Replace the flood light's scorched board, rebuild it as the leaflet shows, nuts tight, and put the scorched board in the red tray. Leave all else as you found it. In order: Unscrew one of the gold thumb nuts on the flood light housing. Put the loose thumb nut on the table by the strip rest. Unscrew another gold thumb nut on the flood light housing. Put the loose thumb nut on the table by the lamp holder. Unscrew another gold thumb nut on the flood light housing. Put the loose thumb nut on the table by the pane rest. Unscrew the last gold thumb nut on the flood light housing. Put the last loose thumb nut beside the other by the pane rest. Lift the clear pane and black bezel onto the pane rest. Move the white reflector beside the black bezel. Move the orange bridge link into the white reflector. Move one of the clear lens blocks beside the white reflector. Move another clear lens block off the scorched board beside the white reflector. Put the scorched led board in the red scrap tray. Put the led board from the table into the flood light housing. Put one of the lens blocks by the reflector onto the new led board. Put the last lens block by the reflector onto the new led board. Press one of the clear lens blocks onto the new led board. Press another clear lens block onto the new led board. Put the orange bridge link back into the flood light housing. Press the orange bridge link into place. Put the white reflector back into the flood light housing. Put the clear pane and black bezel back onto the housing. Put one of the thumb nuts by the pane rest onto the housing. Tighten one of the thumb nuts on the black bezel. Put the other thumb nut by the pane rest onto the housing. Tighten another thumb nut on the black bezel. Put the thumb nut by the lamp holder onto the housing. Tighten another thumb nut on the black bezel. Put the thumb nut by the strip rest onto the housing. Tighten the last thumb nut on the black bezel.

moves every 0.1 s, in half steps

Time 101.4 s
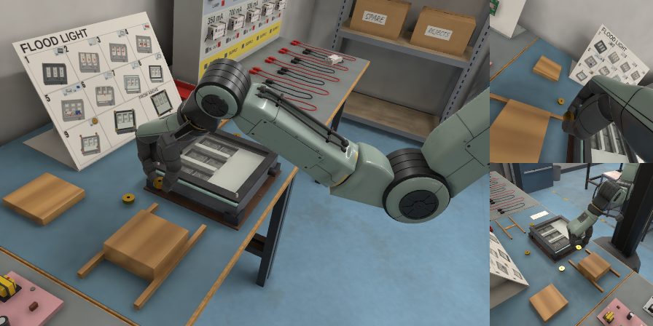C535 R472622402501600500424501565009t520536648i521575650m508554576r486552567e581593378

R401500485
R405506486
R412514488
R435542490
R459572494
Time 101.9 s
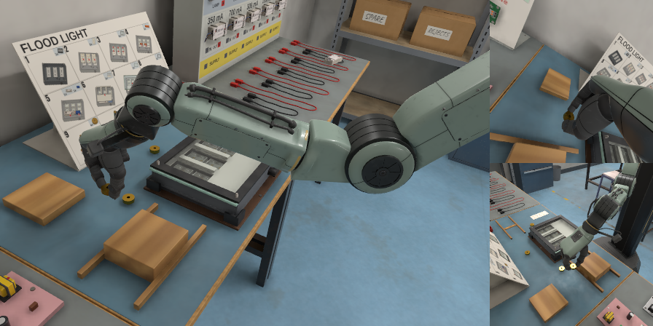C535 R450629398502600500424501565009t520536648i521575650m508554576r486552567e561580377

R483584498
R496574499
R502558499
R502538499
R502520499
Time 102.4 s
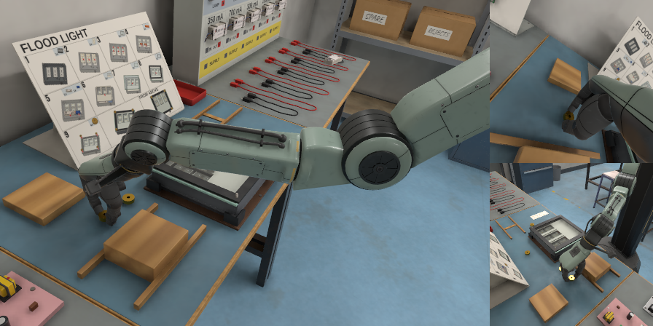C535 R448645398500600500424500565009t520536648i521575650m508554576r486552567e560578377

hold
hold
hold
Rt500513496i502487496
Rt500505499i501494499
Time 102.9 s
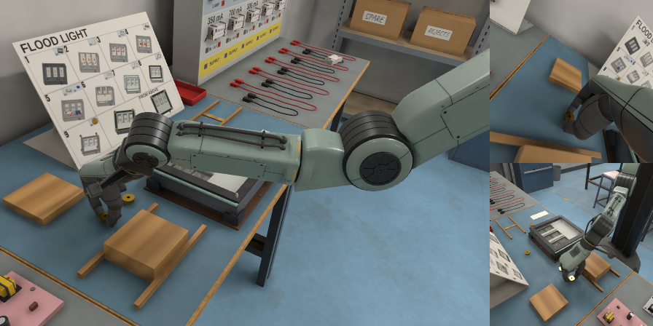C535 R449645398500600500424500565010t519536648i521575650m508554576r486552567e560578377

Rt500499500i500501500
hold
Ri500501500
R501500502t501500500i500501500
Rt500498500i499503500
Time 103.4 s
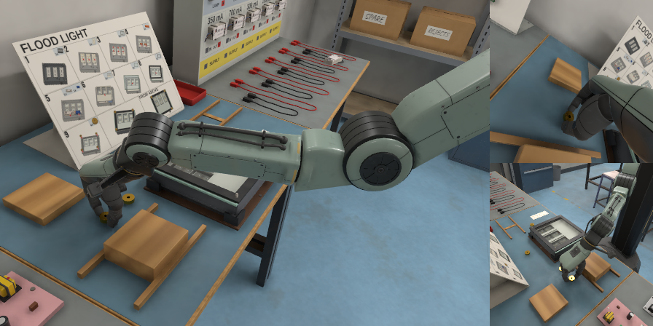C535 R449645398500600500424500565013t520534649i521577650m508554576r486552567e560578377

Rt500494500i499507500m500500502r500499502
Rt500495500m500500505r500497507
Rt500498500i499506500m500499505r500497508
Ri499503499m500499508r500498508
R498480501
